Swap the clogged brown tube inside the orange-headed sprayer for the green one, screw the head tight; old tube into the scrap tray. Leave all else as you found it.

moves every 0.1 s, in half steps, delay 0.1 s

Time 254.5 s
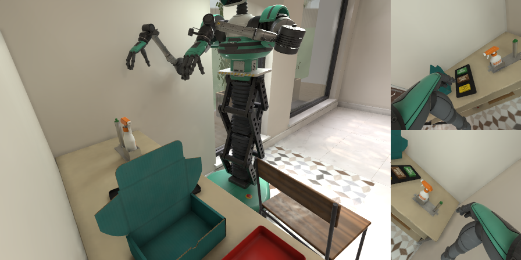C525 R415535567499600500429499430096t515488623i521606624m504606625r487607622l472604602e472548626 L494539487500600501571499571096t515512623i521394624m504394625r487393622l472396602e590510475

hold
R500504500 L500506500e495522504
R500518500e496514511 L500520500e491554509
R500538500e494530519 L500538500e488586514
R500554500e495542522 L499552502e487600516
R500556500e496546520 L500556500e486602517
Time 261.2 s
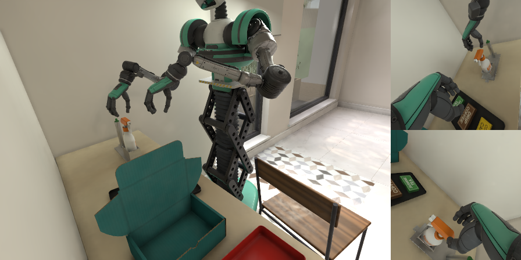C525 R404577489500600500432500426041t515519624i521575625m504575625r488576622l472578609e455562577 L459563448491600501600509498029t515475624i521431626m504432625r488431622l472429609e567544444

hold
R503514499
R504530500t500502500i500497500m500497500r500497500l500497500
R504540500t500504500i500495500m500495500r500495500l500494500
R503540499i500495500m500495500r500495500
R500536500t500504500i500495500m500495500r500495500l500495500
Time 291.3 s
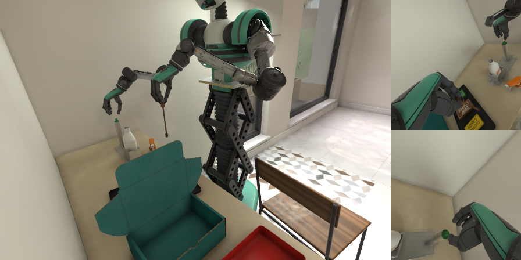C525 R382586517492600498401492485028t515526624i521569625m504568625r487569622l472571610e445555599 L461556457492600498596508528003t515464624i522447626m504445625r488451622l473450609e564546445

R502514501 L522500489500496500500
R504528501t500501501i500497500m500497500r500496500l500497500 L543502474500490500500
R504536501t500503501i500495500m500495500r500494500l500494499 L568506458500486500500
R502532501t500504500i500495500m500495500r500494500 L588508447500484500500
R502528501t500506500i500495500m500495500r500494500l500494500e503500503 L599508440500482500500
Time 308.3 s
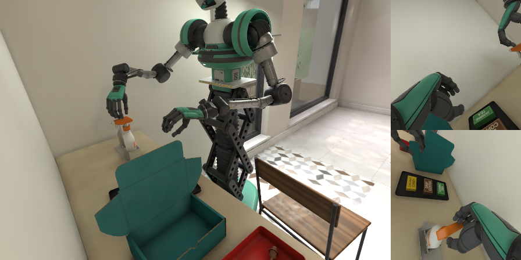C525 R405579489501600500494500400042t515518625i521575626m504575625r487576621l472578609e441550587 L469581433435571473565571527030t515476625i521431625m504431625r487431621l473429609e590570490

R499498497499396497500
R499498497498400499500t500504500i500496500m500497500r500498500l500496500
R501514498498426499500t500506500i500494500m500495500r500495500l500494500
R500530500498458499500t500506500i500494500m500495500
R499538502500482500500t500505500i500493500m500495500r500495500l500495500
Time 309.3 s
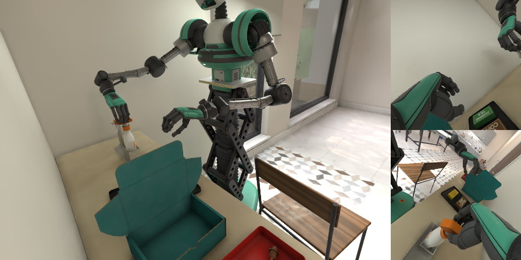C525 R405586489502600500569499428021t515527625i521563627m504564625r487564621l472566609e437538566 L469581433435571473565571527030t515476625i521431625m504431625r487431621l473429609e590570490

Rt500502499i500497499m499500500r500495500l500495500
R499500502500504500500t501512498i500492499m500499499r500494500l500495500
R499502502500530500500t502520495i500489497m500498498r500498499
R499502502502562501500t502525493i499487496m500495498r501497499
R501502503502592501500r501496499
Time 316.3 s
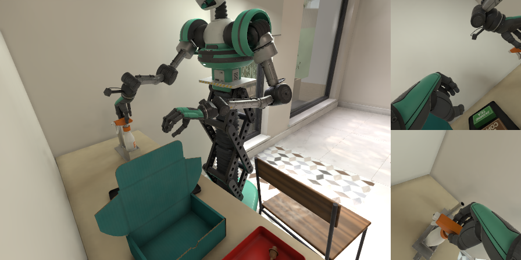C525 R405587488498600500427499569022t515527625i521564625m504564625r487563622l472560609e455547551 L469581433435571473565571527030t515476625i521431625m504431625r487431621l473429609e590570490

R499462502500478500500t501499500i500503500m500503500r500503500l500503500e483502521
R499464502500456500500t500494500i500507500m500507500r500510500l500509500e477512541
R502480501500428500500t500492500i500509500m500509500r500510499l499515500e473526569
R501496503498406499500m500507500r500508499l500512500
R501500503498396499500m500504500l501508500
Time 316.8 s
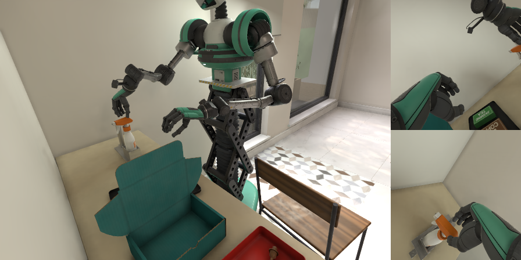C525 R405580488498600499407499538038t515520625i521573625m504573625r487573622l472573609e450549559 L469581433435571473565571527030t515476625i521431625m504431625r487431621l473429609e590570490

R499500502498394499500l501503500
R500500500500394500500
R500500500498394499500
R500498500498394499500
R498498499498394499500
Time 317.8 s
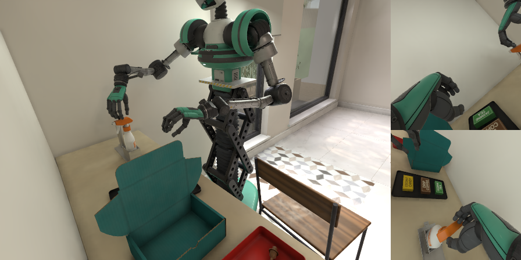C525 R405580489501600500488500401042t515518625i521575625m504575625r487576621l473578609e437545590 L469581433435571473565571527030t515476625i521431625m504431625r487431621l473429609e590570490

R499498497497394497500
R499496497499394497500
R499502497498406499500t500506500i500495500m500495500r500496500l500496500
R501520498497436501500t500507500r500495500l500495500
R500534500500466500500i500495500m500495500r500495500l500495500
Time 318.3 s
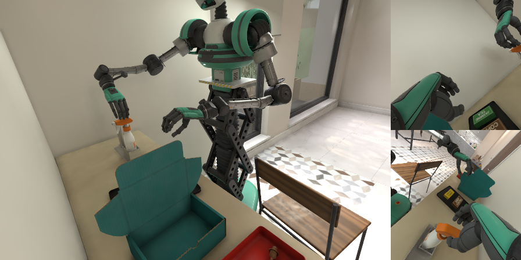C525 R405581488502600500568499427036t515521625i521572625m504573625r487573621l473576609e434536571 L469581433435571473565571527030t515476625i521431625m504431625r487431621l473429609e590570490

R499538504500486500500t500506500i500495500m500495500r500495500l500495500
R499528502t499505500i500495500m500495500r500495500l500495500
R499518502t499505500i500495500m500495500r500495500l500495500
Rt500505500i500495500m500495500r500495500l500495500
Rt500500499i500499500m500495500r500495500l500495500
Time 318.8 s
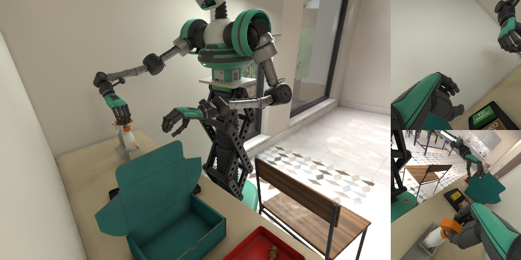C525 R405587488502600500575498434022t515529625i521565626m504565625r487565621l472568609e436534565 L469581433435571473565571527030t515476625i521431625m504431625r487431621l473429609e590570490

Rt501507498i500497499m500499499r500495500l500494500
R500500500500504500500t501516495i500493498m500498498l500496500
R499500502502530501500t502524492i499489497m500496498r501498499
R499502502502566501500t502524492r501497499
R501502503502598501500l500498500
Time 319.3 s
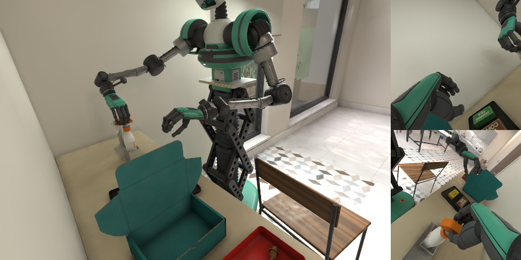C525 R405587488502600501565499424019t515530624i521564626m504564625r487563622l472562609e436536567 L469581433435571473565571527030t515476625i521431625m504431625r487431621l473429609e590570490

R503502503500614500500t501522493i500489496
R506502502500618500500m501495498e521548588
R504502501500616500500e531546557
R503502499500616500500
R503502499500620500500
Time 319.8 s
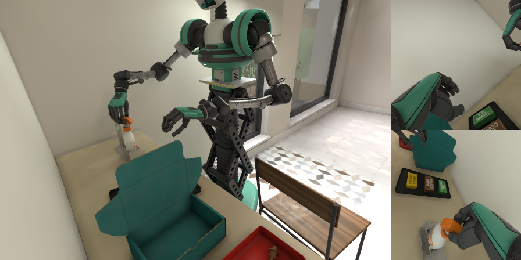C525 R405587489502600499476499403019t515530624i521564625m504564625r488562622l472561610e439548589 L469581433435571473565571527030t515476625i521431625m504431625r487431621l473429609e590570490

R503502499502622501500
R503502499502622501500
R501502496502622501500
R501502496502622501500
R501502496502622501500e531492390
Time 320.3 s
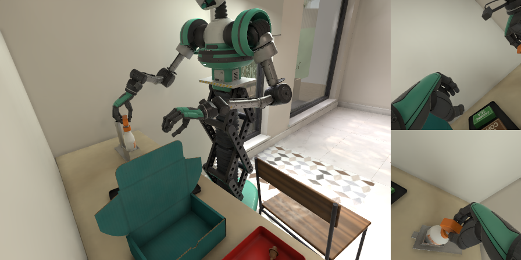C525 R405588489500600497404499472019t515530624i521564625m504564625r488562622l472561610e448557581 L469581433435571473565571527030t515476625i521431625m504431625r487431621l473429609e590570490

R501502496504622501500m500496499l501499499
R499500497504616501500
R501500496503606499500t501520494i499491498e525450394
R503500497502572501500t500509498i500496499m500498499r500499500l500499500
R503498499502534501500t500499500i501500500m500500499r500501500l500500501e495470468
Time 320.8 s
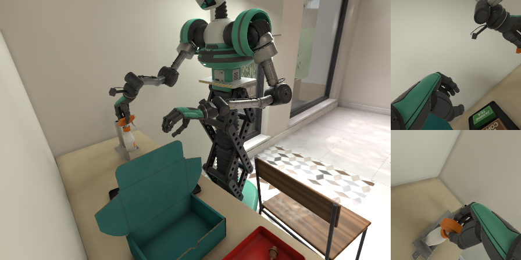C525 R405588488498600498422500563019t515530625i521564625m504564625r488562622l473561609e456551555 L469581433435571473565571527030t515476625i521431625m504431625r487431621l473429609e590570490

R502488501t500499500i500501500m500501500l500501500
R499478502t500499500i500502500m500502500r500502500l500502500e485486500
R500468500501488498500t500499499i500502499m500503500r500502500l500503500e483494510
R499462502500472500500t500497500i500504500m500504500r500504500l500504500e479504526
R499470502500444500500t500491499i500509500m500509500r500511500l500511500e475518552
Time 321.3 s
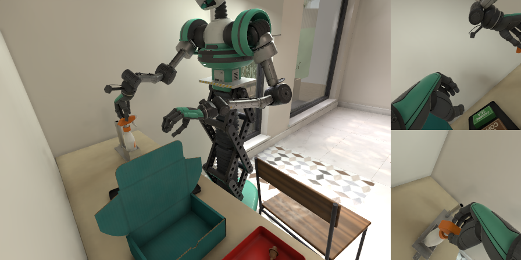C525 R405583488498600499424499565025t515527624i521567625m504567625r487565622l473564609e454547552 L469581433435571473565571527030t515476625i521431625m504431625r487431621l473429609e590570490

R499484502500416500500t500491500l500511500e469526578
R501498503501400498500t500494500l500510500e471532594
R501502503498394499500
R500500500498394499500
R500498500498394499500
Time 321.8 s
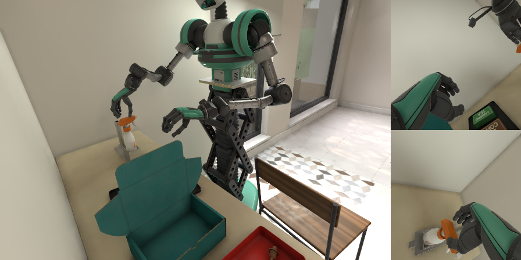C525 R405580488499600498400499494042t515518624i521575625m504575625r487576622l473578610e447552570 L469581433435571473565571527030t515476625i521431625m504431625r487431621l473429609e590570490

R500498500498394499500
R499500502498394499500
R497500501498394499500
R498500499499394497500
R496498499497394497500
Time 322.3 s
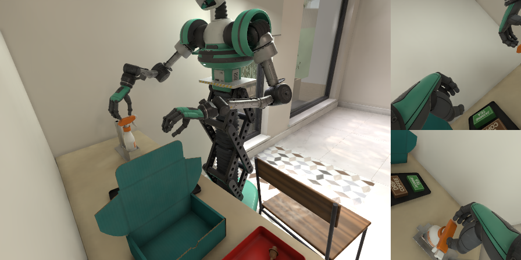C525 R406580488500600499445499417042t515518624i521575625m504575625r487576622l473578610e440550589 L469581433435571473565571527030t515476625i521431625m504431625r487431621l473429609e590570490

R496496499497394497500
R496496499497394497500
R499498497497394497500
R499498497496394499500
R499498497498394499500t500502500r500498500
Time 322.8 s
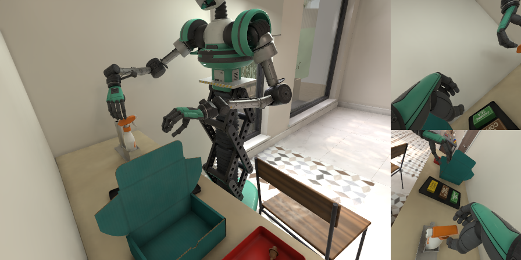C525 R405580488502600500533499406042t515518624i521575625m504575625r487576622l473578610e435542584 L469581433435571473565571527030t515476625i521431625m504431625r487431621l473429609e590571490

R498508499498416499500t500506500i500496500m500496500r500494500l500496500
R501526498498448499500
R500538500500476500500t500505500i500496500m500496500r500494500l500496500
R499536502t500504500i500496500m500496500r500494500l500496500
R499524502t500504500i500496500m500496500r500494500l500496500
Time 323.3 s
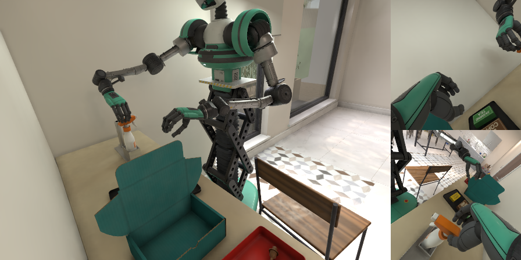C525 R405585488503600501575498434033t515524624i521571625m504571625r487570622l473574609e436533565 L469581433435571473565571527030t515476625i521431625m504431625r487431621l473429609e590571490

Rt500504500i500496500m500496500r500494500l500496500
Rt500504500i500496500m500496500r500494500l500495500
Rt500505500i500496500m500496500r500494500l500495500
Rt500499500i500496500m500496500r500499499l500495500
R499500502499508502500i500501500m500496500l500494500
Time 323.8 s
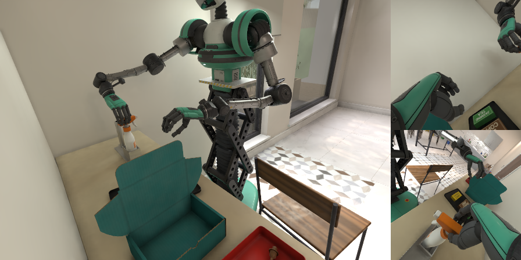C525 R405588488502600501576499435022t515528625i521565625m504564625r487561623l473566610e436534563 L469581433435571473565571527030t515476625i521431625m504431625r487431621l473429609e590571490

R499500502500530500500i500501500m500496500l500494500
R499500502500558500500t500505499i500499500m500501500r500499500l500497500
R501502503502588501500t502520495i499491498m500498499r500498499
R503502503502608501500t505535487i499483494m500493497r501495498
R506502502500616500500t506543478i499478491m500488494r501492497
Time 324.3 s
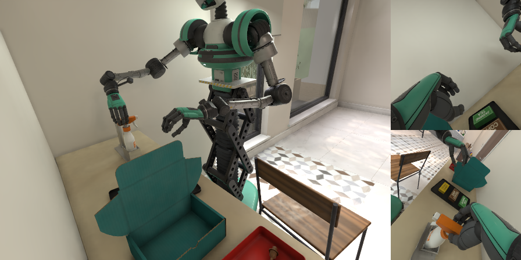C525 R405588488502600501539500408019t515529624i521563625m504563625r487563622l473561610e436541576 L469581433435571473565571527030t515476625i521431625m504431625r487431621l473429609e590570490

R504500500500616500500t506542479m501487494r501493498e525542566
R503500497500614500500i499477490l500499500
R503500497500614500500m501487495
R503502499501616503500e537540478
R501500498501620503500
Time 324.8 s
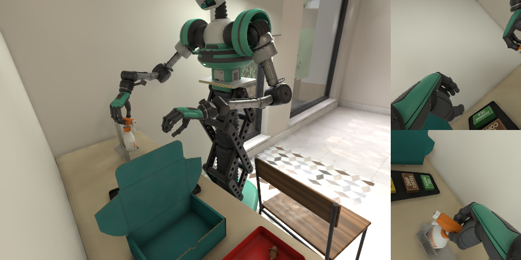C525 R406588488502600498445499417018t516530624i521563625m505563625r488562621l473560610e442551591 L469581433435571473565571527030t515476625i521431625m504431625r487431621l473429609e590570490

R501500498502622501500
R500500496502618501500
R501500496502600501500e528500412
R501500498504576501500i499479492m500486494r501490496
R502500501503546499500t512542478i499481492e506488457
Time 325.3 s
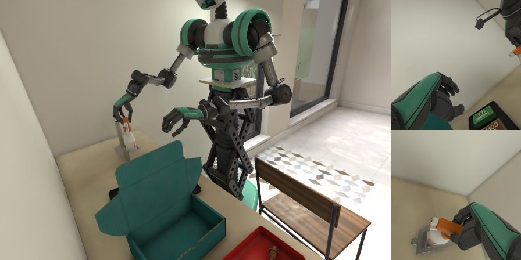C525 R406588487499600497400499495018t509529624i521560624m505564626r488568623l473560610e451558574 L469581433435571473565571527030t515476625i521431625m504431625r487431621l473429609e590570490

Rt515543479i499483493
Rt517543478i499484493r500487495
hold
Rt518543478r500487496
R503500503503496499500t510524493i499492497m500492497r500493499
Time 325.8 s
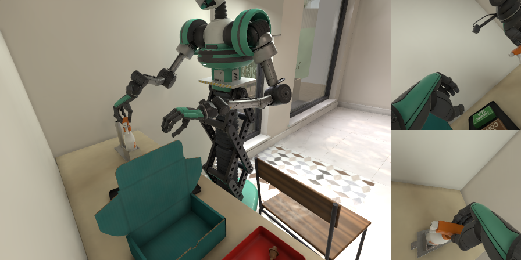C525 R405588487499600497400499507017t507529624i521559624m505564626r488570622l473560610e452556569 L468581433435571473565571527030t515476625i521431625m504431625r487431621l473429609e590570490

R503498503503482499500t499500500i500499500m500499500r500500501
R503498503500468500500t500499500i500501500m500501500r500501500l500501500
R503498503500462500500t499499500i500501500m500502500r500502500l500502500
R501496503501470498500t500499500i500501500m500502500r500503500l500503500
R500494500501484498500t500498500i500502500m500503500r500503500l500504500
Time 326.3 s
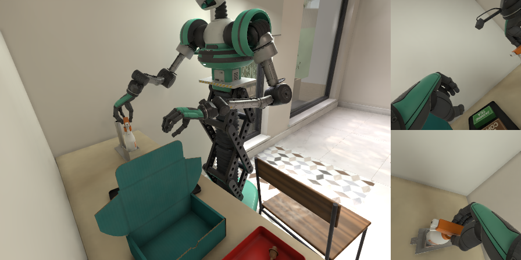C525 R406588488499600498401498485023t507526624i521561625m505566626r488571622l473561610e450557575 L469581433435571473565571527030t515476625i521431625m504431625r487431621l473429609e590570490

R498484499t503493500i500509500m500507500r500507500l500509500
R498468499t506489500i500515501m500512500r500512499l499516500
R502448501500498500500t506487500i500518500m500515499r499513499l499516500
R507432505500494500500t504491500i500512500m500509499l500512499
R511432511502486501500t502496500r499503500l501507499
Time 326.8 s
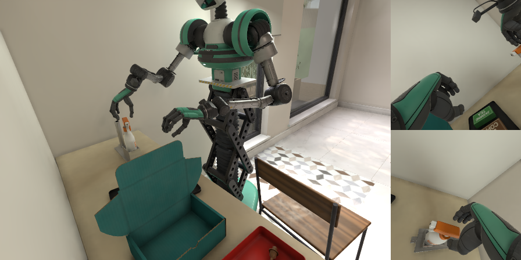C525 R406580488500600498402499480052t513514624i521579625m504581625r488585622l472580610e448555575 L469581433435571473565571527030t515476625i521431625m504431625r487431621l473429609e590570490

R517446516500476500500t502499500r500498500e482488525
R525466518500468500500r500496500l500502500
R528478522500464500500
R527484524500464500500
R525486523501466498500
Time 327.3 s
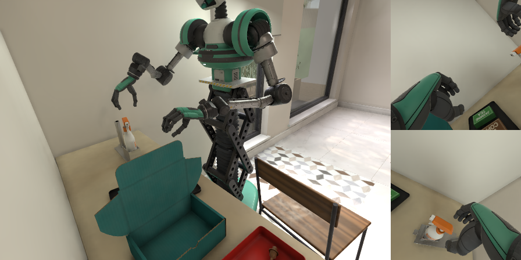C525 R411569492499600498410498457056t515511624i521582625m504583625r487583622l473585609e445554582 L469581433435571473565571527030t515476625i521431625m504431625r487431621l473429609e590570490

R524488520501468498500
R521490517501472498500
R515494512500480500500
R507496505
hold
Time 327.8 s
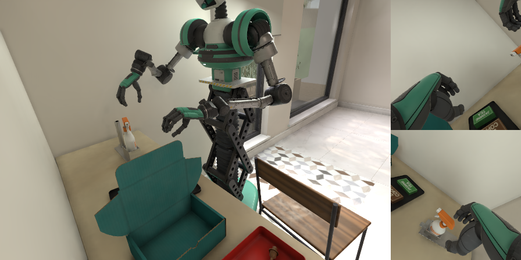C525 R416567496500600498422499437056t515511624i521582625m504583625r487583622l473585609e444553590 L469581433435571473565571527030t515476625i521431625m504431625r487431621l473429609e590570490

hold
hold
hold
hold
hold
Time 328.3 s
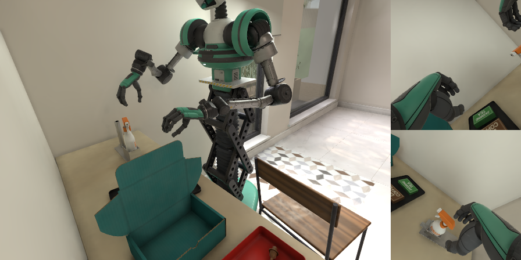C525 R417567496500600498422499438056t515511624i521582625m504583625r487583622l473585609e444553591 L469581433435571473565571527030t515476625i521431625m504431625r487431621l473429609e590570490

hold
hold
hold
hold
hold
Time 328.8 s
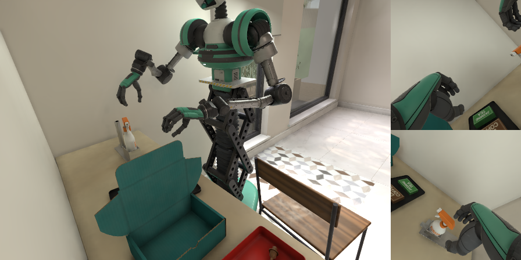C525 R417567496500600498422499438056t515511624i521582625m504583625r487583622l473585609e444553591 L469581433435571473565571527030t515476625i521431625m504431625r487431621l473429609e590570490

done
